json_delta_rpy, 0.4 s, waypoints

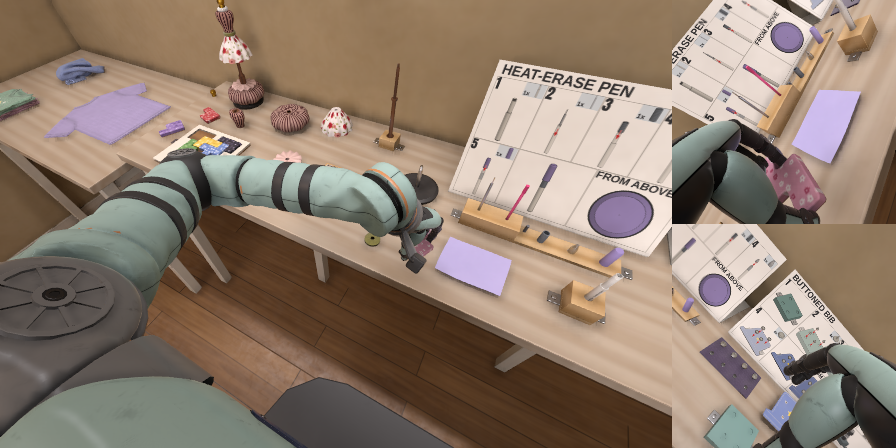R 398 -528 305, 0 1 -100, 100 0 0, 81, tips 13 -10 103, 18 89 104, 3 89 105. L 426 68 112, 0 0 -100, -90 43 0, 30, tips 13 -9 105, 13 -68 106, 5 -37 53. Base. Head 29 48. Camera 98 33 567, 53 33 -78, 48 -87 -4

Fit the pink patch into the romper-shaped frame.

{"right": {"position": {"x": 0.8, "y": 2.4, "z": 0.9}, "rotation": {"roll": -0.3, "pitch": 0.2, "yaw": 0.0}, "thumb": {"thumb_x": 0.0, "thumb_y": 0.1, "thumb_z": 0.0}}, "left": {"position": {"x": 0.7, "y": 2.0, "z": -0.5}, "rotation": {"roll": -0.1, "pitch": 0.0, "yaw": 0.0}, "grip": 0.19, "thumb": {"thumb_x": 0.4, "thumb_y": -11.3, "thumb_z": -0.9}, "index": {"index_x": 0.8, "index_y": 11.3, "index_z": -1.0}, "middle": {"middle_x": 0.0, "middle_y": 0.0, "middle_z": -0.1}}, "base": {"forward": 6.9, "left": 41.8, "turn_left": 0.0}}
